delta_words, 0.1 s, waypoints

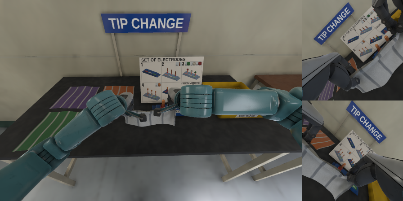R 86 339 321, 0 98 20, 0 -20 98, 0, tips 15 41 124, 22 50 126, 6 50 124. L -92 363 321, 0 98 20, 0 20 -98, 0, tips 15 -31 124, 22 -45 124, 4 -46 124. Base. Head 0 43. Camera 537, 0 68 73, 100 0 0

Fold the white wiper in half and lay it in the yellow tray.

R away 1t506538478i496472484m499488493 L right 1t501488496i499506497m500502499 B540315507 E501500
